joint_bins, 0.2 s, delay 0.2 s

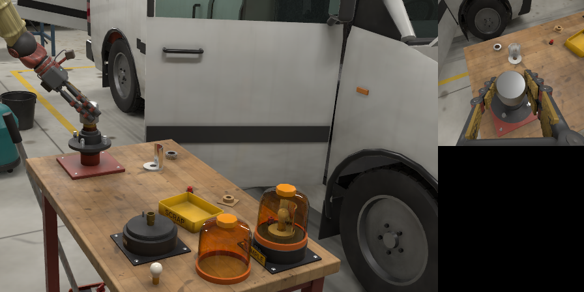R joints -44 -7 37 118 -92 32 -48, 496 245 188, 70 -6 -71, -9 -100 0, 56. Torso joints 249. Camera 378 -1473 723, 28 89 -35, 96 -27 7

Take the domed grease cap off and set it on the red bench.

136 123 125 133 129 124 121 57 128
